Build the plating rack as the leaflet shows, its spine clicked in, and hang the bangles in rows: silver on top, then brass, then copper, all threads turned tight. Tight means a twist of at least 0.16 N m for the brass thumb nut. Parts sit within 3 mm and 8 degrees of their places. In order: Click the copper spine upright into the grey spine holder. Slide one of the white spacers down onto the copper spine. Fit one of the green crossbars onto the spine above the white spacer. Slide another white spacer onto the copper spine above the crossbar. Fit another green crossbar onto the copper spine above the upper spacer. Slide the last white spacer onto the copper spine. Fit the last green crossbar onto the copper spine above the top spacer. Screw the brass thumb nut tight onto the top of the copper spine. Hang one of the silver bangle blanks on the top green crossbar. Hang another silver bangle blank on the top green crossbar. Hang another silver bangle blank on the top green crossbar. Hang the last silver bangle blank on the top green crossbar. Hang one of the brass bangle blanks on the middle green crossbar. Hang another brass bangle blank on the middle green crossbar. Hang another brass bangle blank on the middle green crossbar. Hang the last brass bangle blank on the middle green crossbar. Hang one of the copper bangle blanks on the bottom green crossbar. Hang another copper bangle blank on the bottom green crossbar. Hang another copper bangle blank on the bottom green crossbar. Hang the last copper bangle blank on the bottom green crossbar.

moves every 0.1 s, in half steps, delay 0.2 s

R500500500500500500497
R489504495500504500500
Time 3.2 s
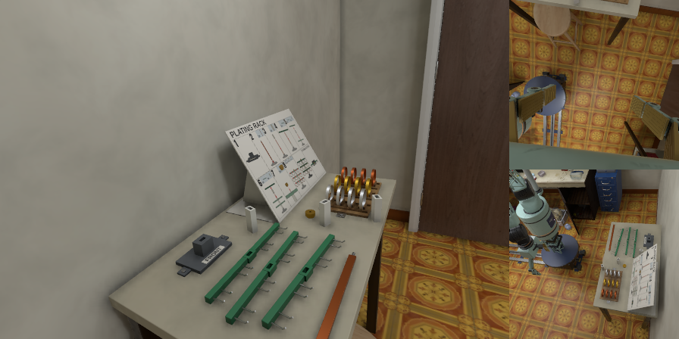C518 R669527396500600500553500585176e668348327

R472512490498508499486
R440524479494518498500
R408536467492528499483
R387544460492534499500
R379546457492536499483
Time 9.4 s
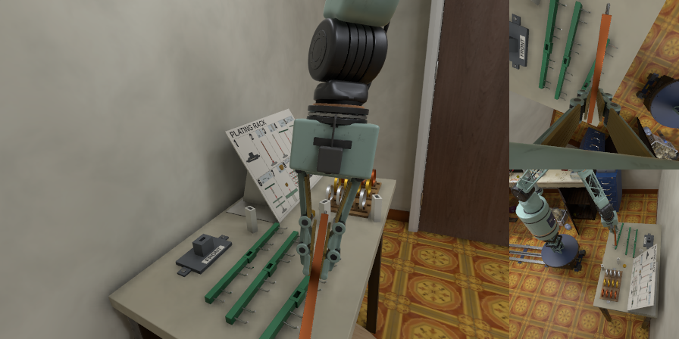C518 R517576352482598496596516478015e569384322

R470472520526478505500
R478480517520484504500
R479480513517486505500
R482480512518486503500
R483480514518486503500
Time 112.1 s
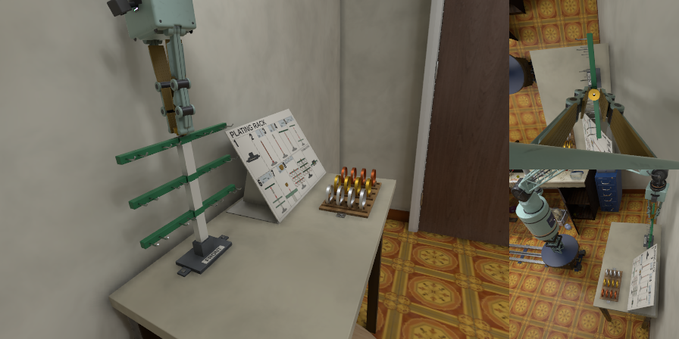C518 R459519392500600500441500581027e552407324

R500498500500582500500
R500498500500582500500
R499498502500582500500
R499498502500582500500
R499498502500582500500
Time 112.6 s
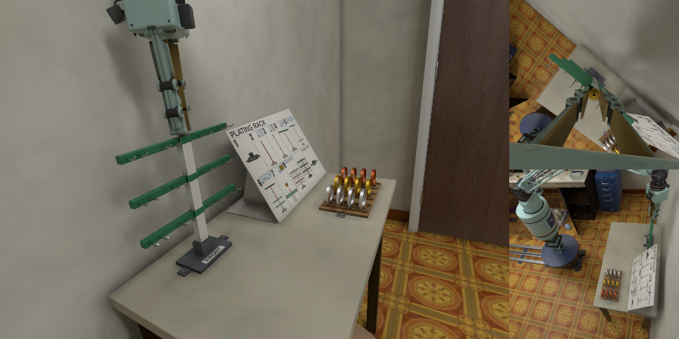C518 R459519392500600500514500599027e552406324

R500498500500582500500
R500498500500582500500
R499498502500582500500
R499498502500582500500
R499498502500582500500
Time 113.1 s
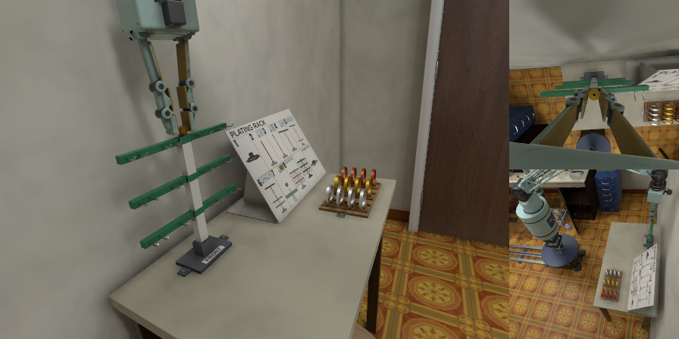C518 R459519392500600500579500561027e552406324

R500498500500582500500
R500498500500582500500
R499498502500582500500
R499498502500582500500
R499498502500582500500
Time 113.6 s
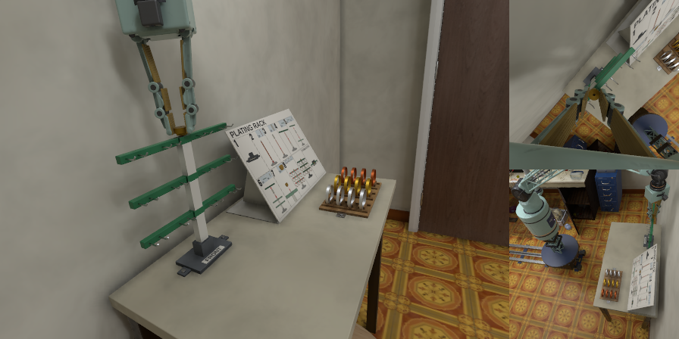C518 R459519392500600500599500488027e552406324

R500498500500582500500
R500498500500582500500
R499498502500582500500
R499498502500582500500
R502498501500582500500
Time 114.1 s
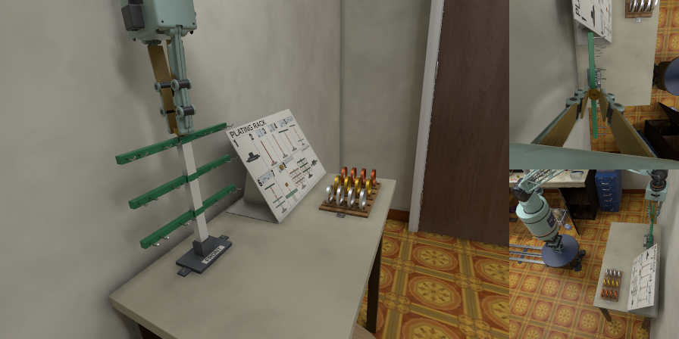C518 R459519392500600500563500422027e552406324

R500498500500582500500
R500498500500582500500
R500498500500582500500
R500498500500572500500
R499498502500554500500
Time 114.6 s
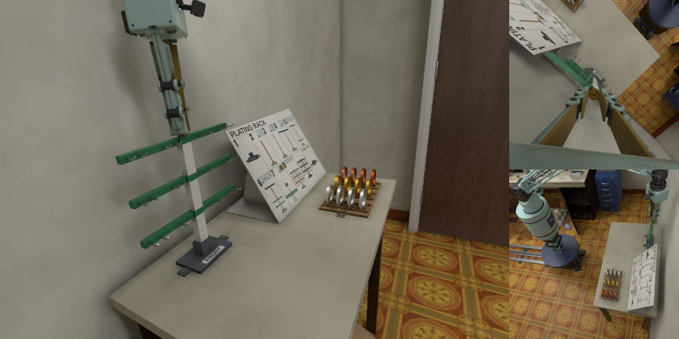C518 R459519392500600500491500400027e552406324

R500498500500532500500
R502498501500514500500
hold
hold
R500498500500500500512
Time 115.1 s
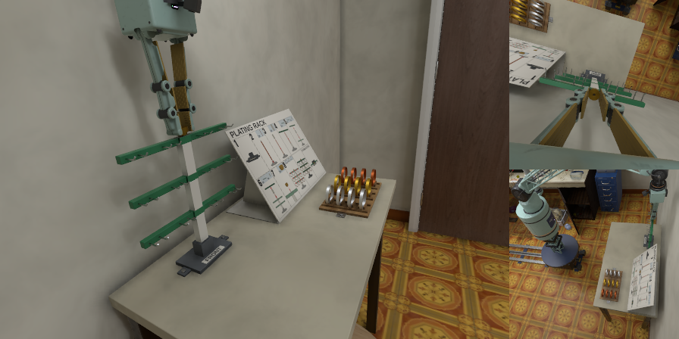C518 R459519392500600500457500410027e552406324

hold
hold
R500500500
R500500500500496500500
R500502500500484500500
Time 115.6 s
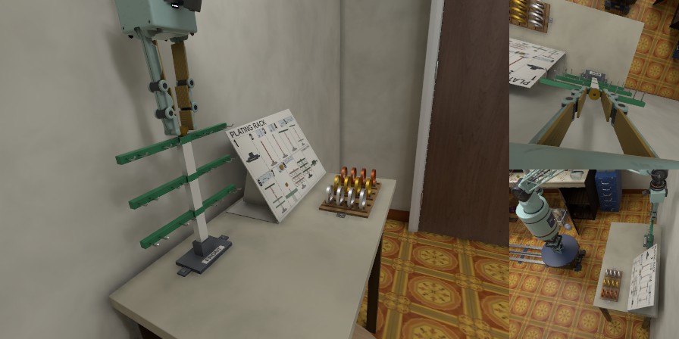C518 R459518392500600500457500410039e552406324

R500502500500468500500
R500502500500444500500
R500500500500426500500
R500500500500420500500
R500500500500418500500
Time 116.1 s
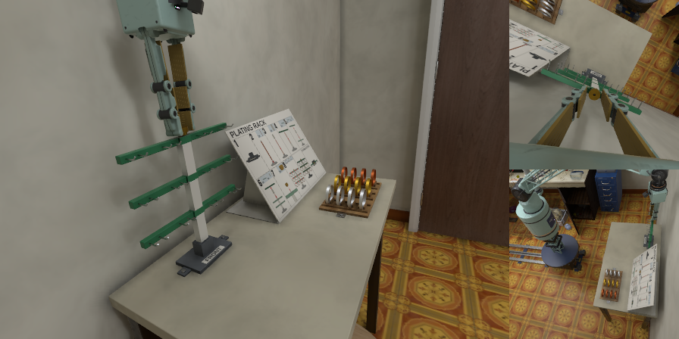C518 R459519392500600500487500401039e552406324

R500500500500418500500
R500500500500418500500
R500500500500418500500
R500500500500418500500
R500500500500418500500
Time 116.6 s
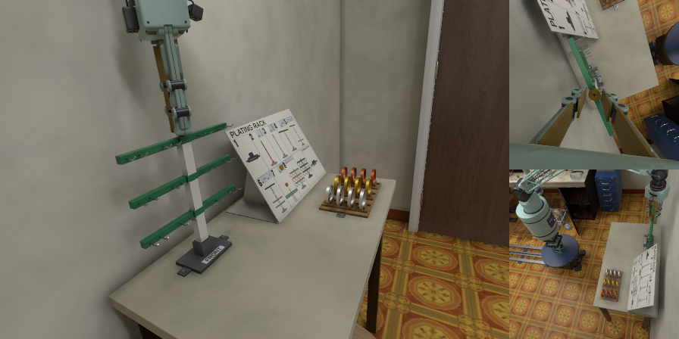C518 R459519392500600500560500420039e552406324

R500500500500418500500
R500500500500420500500
R500500500500420500500
R500500500500418500500
R500500500500418500500
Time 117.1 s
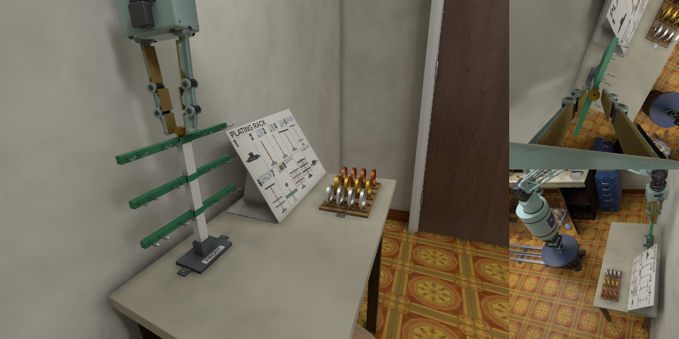C518 R459519392500600500600500492039e552406324

R500500500500418500500
R500500500500418500500
R500500500500418500500
R500500500500418500500
R500500500500418500500
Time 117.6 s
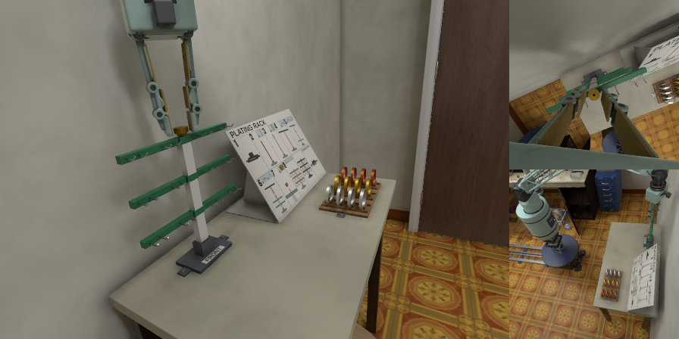C518 R459519392500600500577501564039e552406324

R500500500500418500500
R500500500502418501500
R500500500502420501500
R500498500500420500500
R500500500501418498500
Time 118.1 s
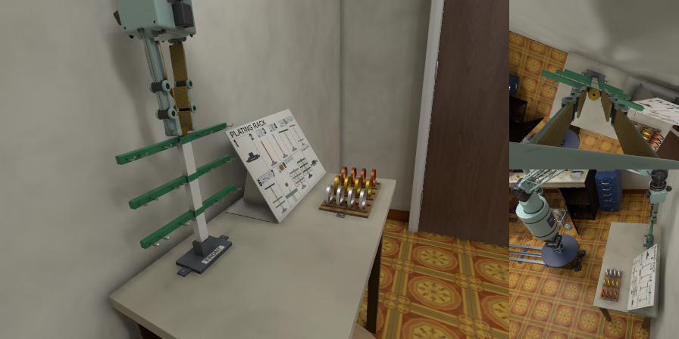C518 R459519392500600500518500598039e552406324

R500502500500418500500
R500500500500418500500
R501500503500418500500
R500500500500418500500
R500500500500418500500
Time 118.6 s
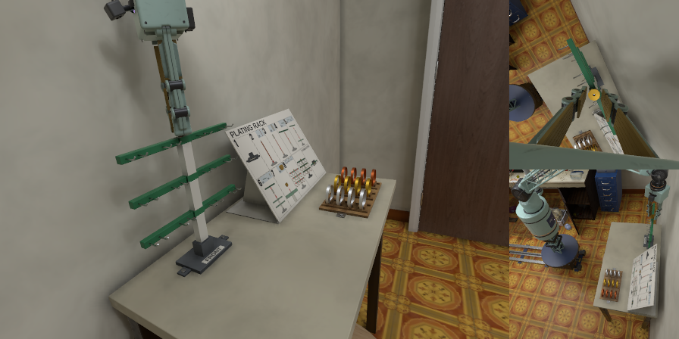C518 R459519392500600500444500583039e552407324

R500498500500418500500
R500500500500420500500
R500500500500420500500
R500500500500418500500
R500500500500418500500
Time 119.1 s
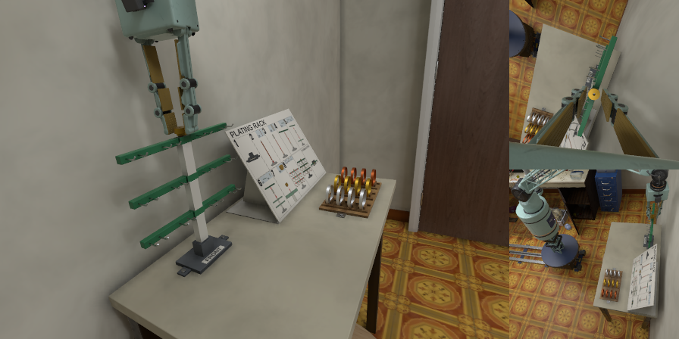C518 R459519392500600500401500514039e552407324

R500500500500418500500
R500500500500418500500
R500500500500430500500
R500500500500448500500
R500500500500470500500
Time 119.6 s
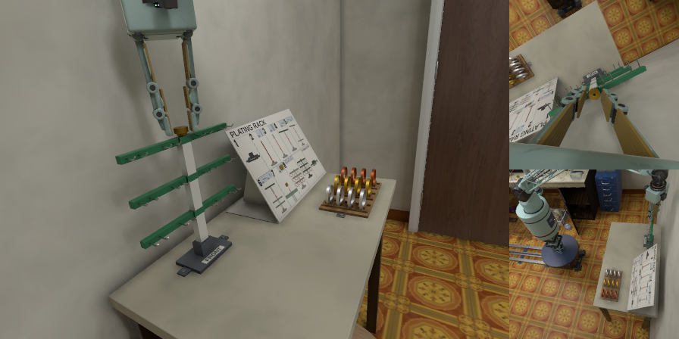C518 R459519392500600500415500447039e552407324

hold
hold
R500500500500500500461
hold
hold
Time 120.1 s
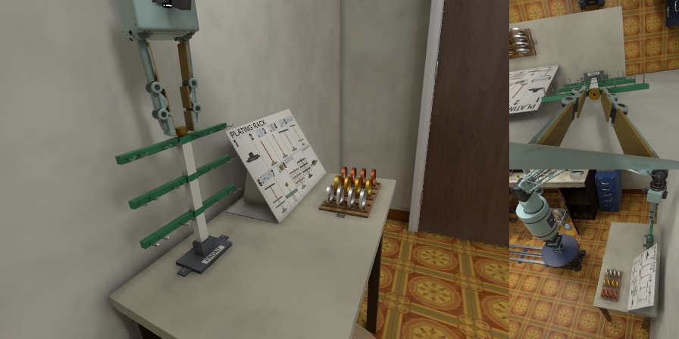C518 R459519392500600500427500432039e552407324

hold
hold
R500500500500510500500
R500500500500526500500
R500500500500548500500
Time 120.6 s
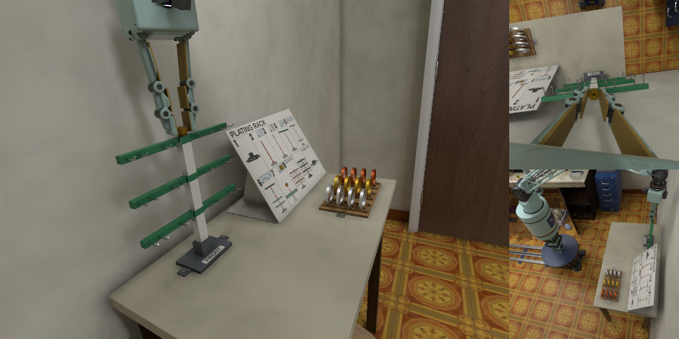C518 R459519392500600500426500433029e552407324

R500500500500566500500
R500500500500578500500
R500500500500582500500
R500500500500582500500
R500500500500582500500
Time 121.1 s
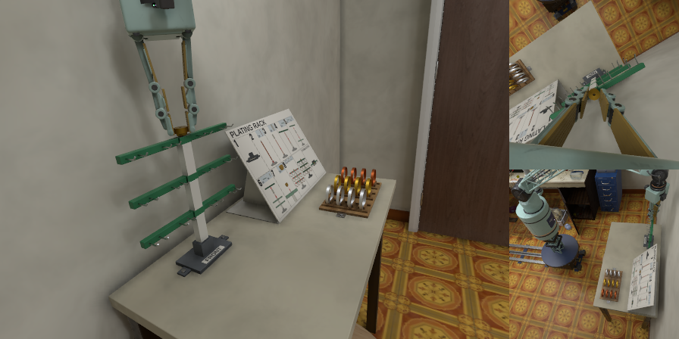C518 R459519392500600500402500482029e552407324

R500500500500582500500
R500500500500582500500
R500500500500582500500
R500500500500582500500
R500500500500582500500
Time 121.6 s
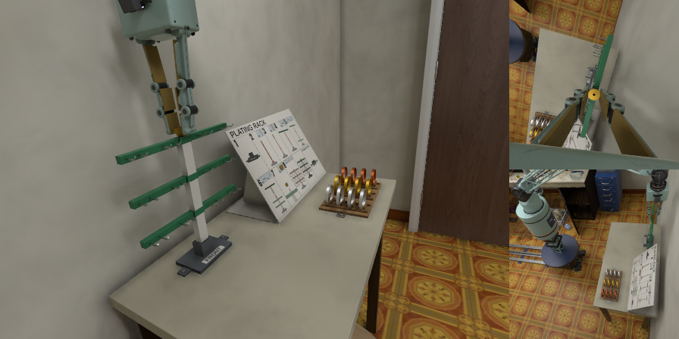C518 R459519392500600500417500556029e552407324

R500500500500582500500
R500500500500582500500
R500500500500582500500
R499500502500582500500
R499500502500582500500
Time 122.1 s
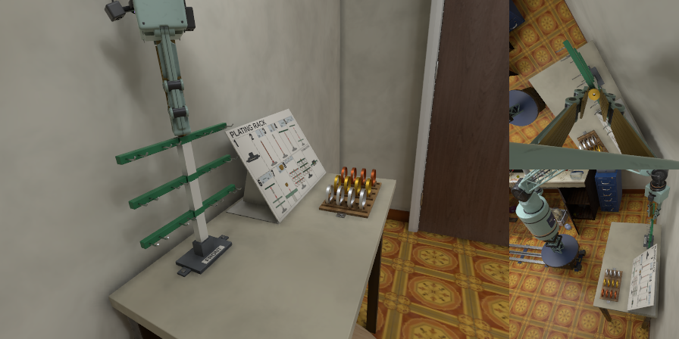C518 R459519392500600500479500598029e552406324

R499498502500582500500
R500498500500582500500
R499498502500582500500
R499498502500582500500
R499498502500582500500
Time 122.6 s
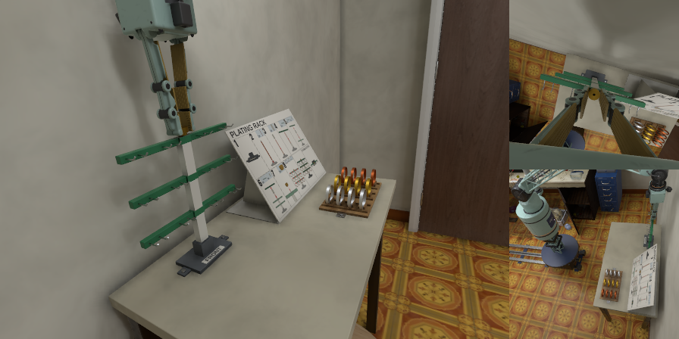C518 R459519392500600500554500584029e552406324

R499498502500580500500
R499498502500582500500
R499498502500582500500
R499498502500582500500
R499498502500582500500
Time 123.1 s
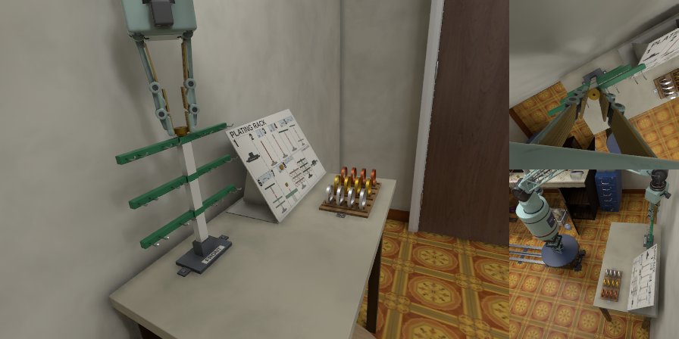C518 R459519392500600500597500523029e552406324

R499498502500582500500
R499498502500582500500
R501498503500582500500
R501498503500582500500
R499498502500582500500
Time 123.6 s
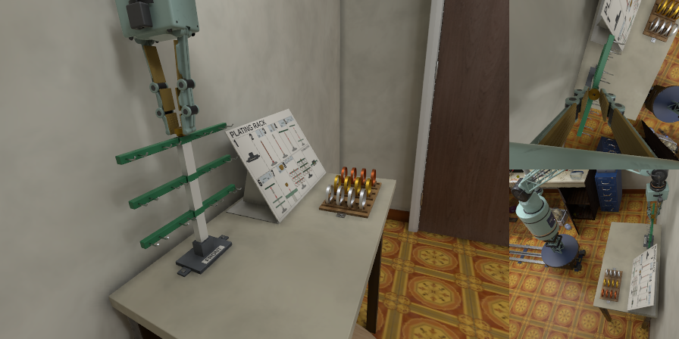C518 R459519392500600500586500449029e552406324

R500498500500582500500
R500498500500582500500
R501498503500582500500
R501498503500582500500
R502498501500582500500
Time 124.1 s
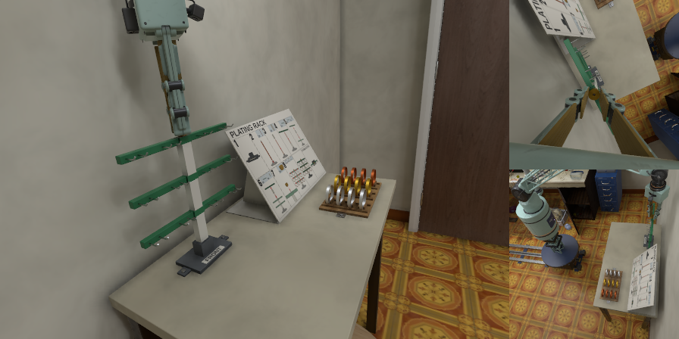C518 R459519392500600500526500403029e552406324

R500498500500576500500
R500498500500558500500
R500498500500538500500
R502498501500520500500
hold
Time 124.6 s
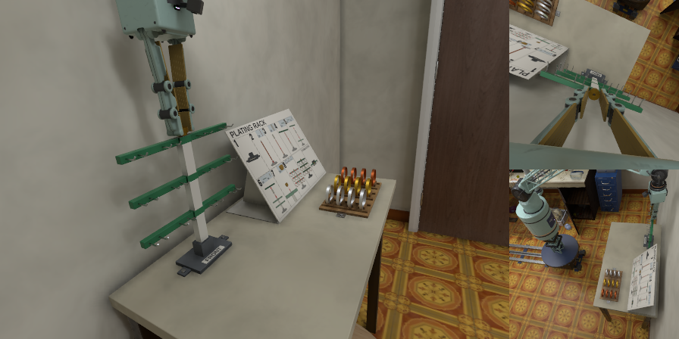C518 R459519392500600500460500409029e552406324

hold
R500498500500498500510
hold
R500498500500500500500
hold
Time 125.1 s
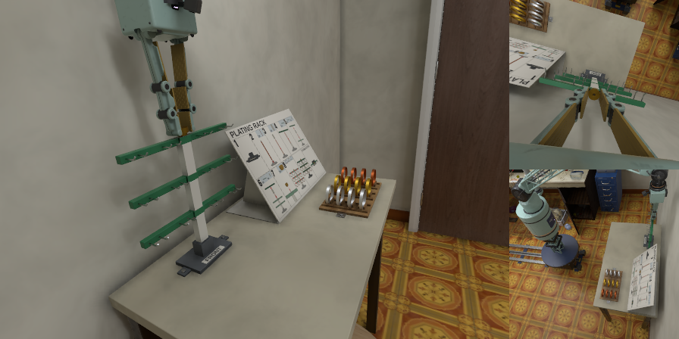C518 R459519392500600500457500410035e552406324

hold
R500502500500488500500
R500502500500472500500
R500502500500452500500
R500500500500432500500
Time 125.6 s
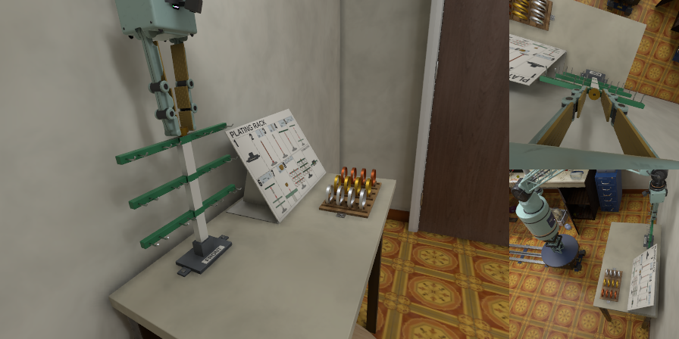C518 R459519392500600500466500406039e552406324

R500500500500420500500
R500500500500418500500
R500500500500418500500
R500500500500418500500
R500500500500418500500
